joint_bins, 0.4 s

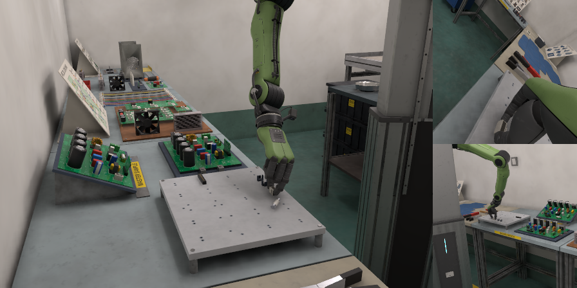R joints -57 47 92 6 22, 145 -414 18, 8 -18 -98, 92 39 1, 7, tips 15 32 124, 15 63 125, 6 44 67, -10 40 59. Torso joints 892. Base. Camera 979 -452 414, -94 -11 -33, -11 99 -2

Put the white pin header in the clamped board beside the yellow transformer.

117 150 138 128 150 0 128 128 128 128 128 128 128 129 125 128 129 127 128 128 128 128
